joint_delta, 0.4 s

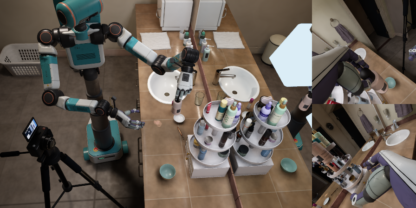R joints 44 8 -65 87 -144 25 -91, 499 259 405, -16 94 -31, 99 15 -5, 78, tips 15 1 122, 21 94 122, 4 94 123, -12 95 120, -28 94 102. L joints 52 45 9 82 60 -105 -21, 538 459 590, 7 -12 -99, -93 35 -11, 24, tips 15 -28 121, 24 -67 123, 5 -67 123, -8 -29 65, -17 -31 56. Torso joints 652. Camera 1401 98 1602, -63 18 -76, 22 97 4

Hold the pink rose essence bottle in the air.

R500500499500501499499501t500500500i500500500m500501500r500500500l500500500 L458557413495679541405485t502481493i498510498m500510496r500500499l500500501
